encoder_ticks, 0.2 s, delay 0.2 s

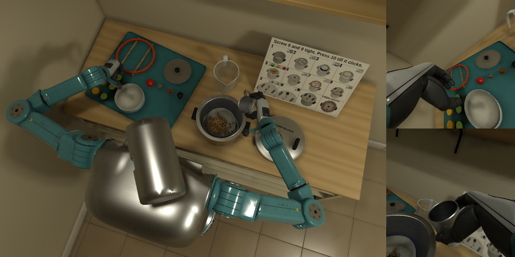R joints 12 65 -24 127 33 -33 60, 462 -226 226, 32 47 -82, 92 4 38, 61, tips 16 6 125, 21 82 125, 4 84 125. L joints 35 80 -33 133 52 -76 61, 408 351 251, 0 0 -100, -98 -18 0, 33, tips 15 -22 124, 22 -71 125, 4 -71 125. Torso joints 418. Base. Camera -42 -202 1395, 27 14 -95, 32 -95 -5
2180,2786,1773,3493,2423,1670,2726,61,16,6,125,21,82,125,4,84,125,2445,2962,1673,3561,2637,1189,2739,33,15,-22,124,22,-71,125,4,-71,125,418,0,0,2048

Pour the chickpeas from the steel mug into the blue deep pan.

2184,2793,1771,3486,2443,1679,2726,47,18,41,119,20,60,121,4,71,123,2445,2962,1673,3561,2637,1189,2739,33,16,-23,124,22,-71,126,4,-71,126,418,0,0,2048
